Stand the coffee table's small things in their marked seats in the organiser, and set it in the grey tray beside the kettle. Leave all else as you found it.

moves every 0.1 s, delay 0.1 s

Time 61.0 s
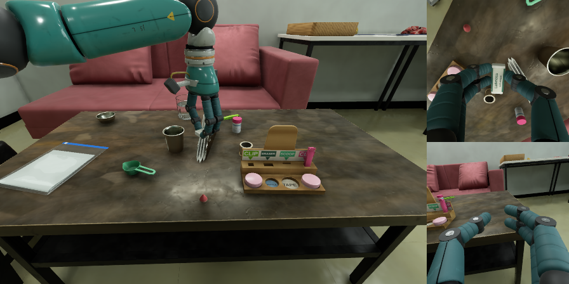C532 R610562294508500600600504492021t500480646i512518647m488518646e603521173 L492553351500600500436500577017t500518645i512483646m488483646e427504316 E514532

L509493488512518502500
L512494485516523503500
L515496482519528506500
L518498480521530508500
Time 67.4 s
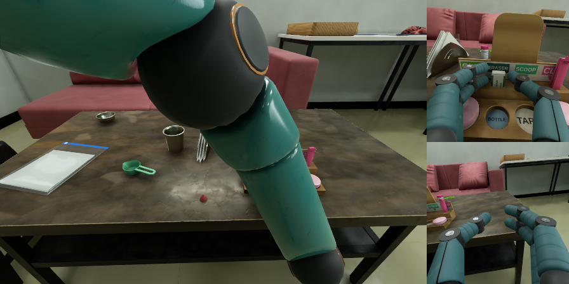C532 R610562294508500600600504492021t500480646i512518647m488518646e603521173 L536572342500500600600500500029t500524645i512477646m488477647e497508288 E514532

L500485482
L500481486
L500483492
L500489496
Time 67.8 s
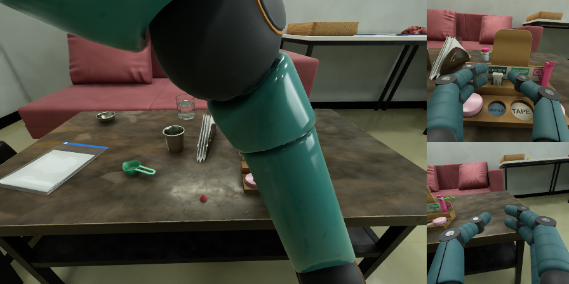C532 R610562294508500600600504492021t500480646i512518647m488518646e603521173 L536567335501500600600500499030t500524645i512477646m488477647e500502290 E514532

L499495499
hold
hold
hold
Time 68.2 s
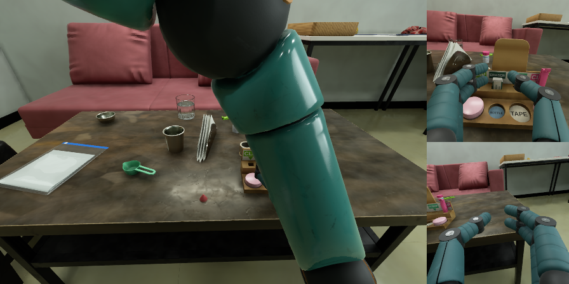C532 R610562294508500600600504492021t500480646i512518647m488518646e603521173 L536564334501500600600499499030t500524645i512477646m488477647e501499291 E514532

Lt500503501i500497501m500497501
Lt500515504i500485504m500485504
Lt500533505i500467504m500472504
Lt500540501i500461501m500458500
Lt500535497i500463496m500462496
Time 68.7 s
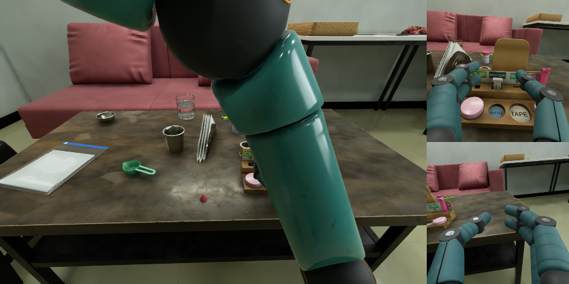C532 R610562294508500600600504492021t500480646i512518647m488518646e603521173 L536564334501500600600500499070t500545651i512456651m488459651e501499291 E514532

hold
Lt500513496m500488497
hold
hold
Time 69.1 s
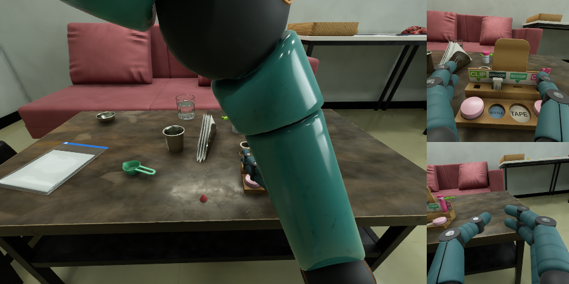C532 R610562294508500600600504492021t500480646i512518647m488518646e603521173 L536564334501500600600500499126t500573646i512428647m488427647e501499291 E514532

L493497499495500497500t500492500i500508500m500509500
L484493499490499493500t500488500i500512500m500512500
L474491500485498488500t500488500i500512500m500511500
L465491501480497485500t500491499i500511499m500510499
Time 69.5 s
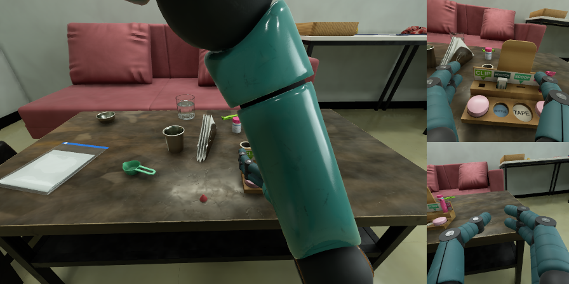C532 R610562294508500600600504492021t500480646i512518647m488518646e603521173 L531562334500510599600492500113t500566646i512436647m488436647e500494296 E514532

L456492503475495482500t500493500i500511500m500511500
L449494505472492481500t500494500i500512500m500511500
L444497507470489480500t500494500i500512500m500512500
L443500508470487481500t500493499i500512495m500511497
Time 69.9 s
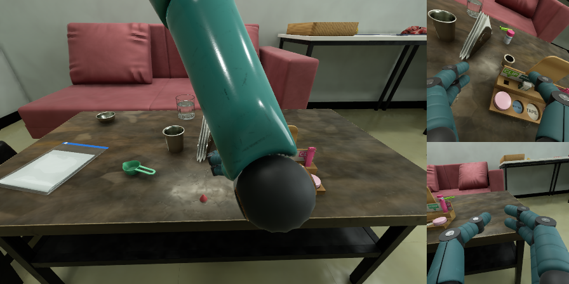C532 R610562294508500600600504492021t500480646i512518647m488518646e603521173 L512560335500547588594468516091t500557646i512449647m488448647e483477317 E514532

L443501509470485483500t500493499i500512490m500511493
L443503509470483484500t500492500i500513485m500512487e408466513
L444505510470482486500t500491497i500511488m500512486e413470500
L445508510470481489500t500490494i500511493m500511490e414480490
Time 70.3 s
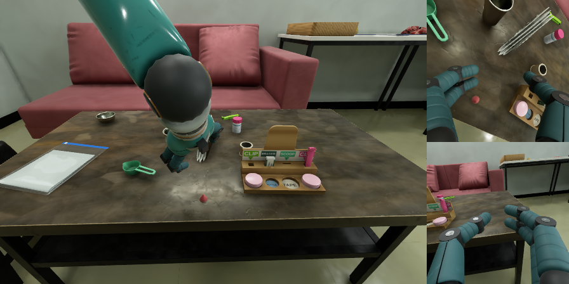C532 R610562294508500600600504492021t500480646i512518647m488518646e603521173 L487561339500580559576462552066t500549645i512466635m488464638e445463328 E514532

L446510511470480491500t500490491i500503498m500509496
L450511511472480492500t500488487i500504499m500503499e448493483
L458512510476481494500t500489490m500504500e463499486
L467513508481485497500t500491493e480507492
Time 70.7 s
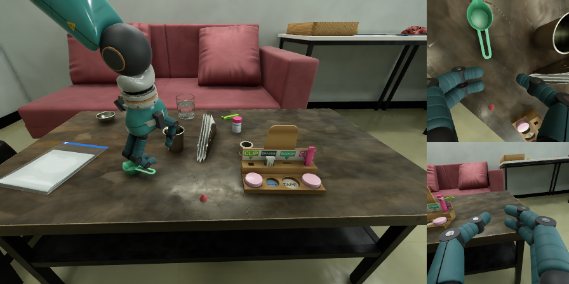C532 R610562294508500600600504492021t500480646i512518647m488518646e603521173 L464566343500598520552483584044t500534634i512473631m488473631e415456322 E514532

L477512506485489499500t500494498e492509497
L486510503490493499500t500505504i500502500m500502499e497506499
L493506500495497500500t500506502i500501500m500500499
Lt500497499i500499500
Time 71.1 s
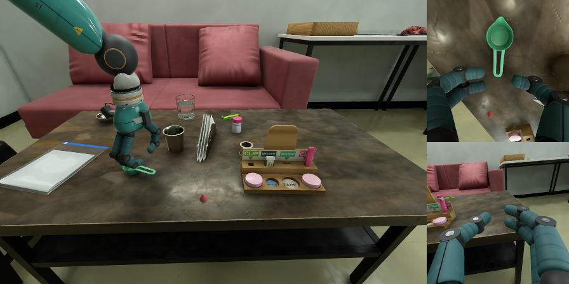C532 R610562294508500600600504492021t500480646i512518647m488518646e603521173 L455571344501600501539499592038t500530632i512475630m488475631e409459320 E514532

Lt500494497i500500501m500499500
hold
L500502500t500499499i500500501
L501510501t500498499i500502499m500501500
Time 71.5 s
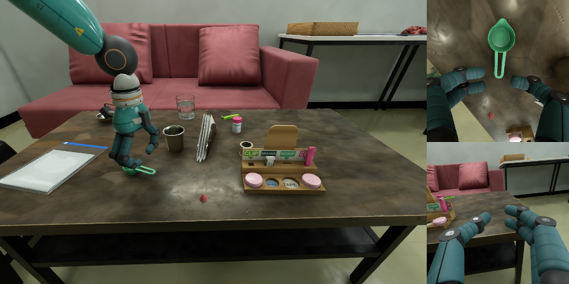C532 R610562294508500600600504492021t500480646i512518647m488518646e603521173 L455571344500600500539500592034t500526630i512475631m488475630e409459320 E514532

L502517502t500499500
L501519502t500499500i500502499
L501516501t500498499i500503499m500502499
L500513501500501500500t500499500i500500501m500500501
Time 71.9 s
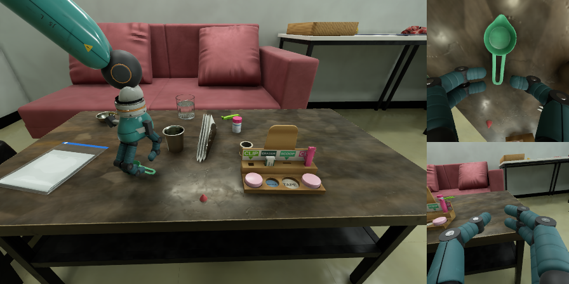C532 R610562294508500600600504492021t500480646i512518647m488518646e603521173 L456578345500600500539500592032t500525629i512476630m488476630e412463322 E514532

L500511500
L500507500t500501501i500499501
Li500499500
hold
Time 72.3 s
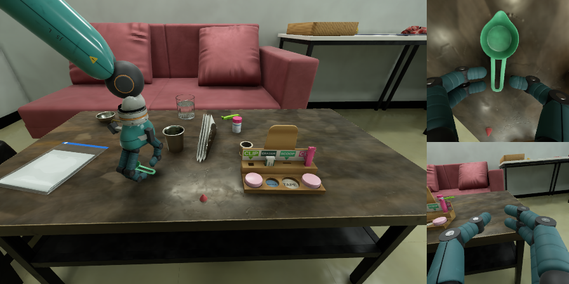C532 R610562294508500600600504492021t500480646i512518647m488518646e603521173 L456582345500600500540500592032t500525629i512476631m488476631e413466322 E514532

Lt500496500i500505500m500505500
Lt500495500
Lt500495500i500505500m500506500
Lt500497500i500505500m500506500
Lt500498500i500505500m500505500
